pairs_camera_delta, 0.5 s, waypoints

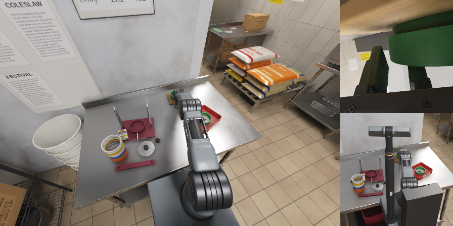R 105 -164 1079, 22 -26 94, -97 -20 17, 26. Base. Head -18 48. Camera 747, 0 -66 -75

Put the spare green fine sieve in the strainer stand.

position x=+0 y=-1 z=+2 rotation rx=+0.1 ry=+0.0 rz=-0.1 grip=-26 | base forward=+0 left=+0 turn_left=+0.0
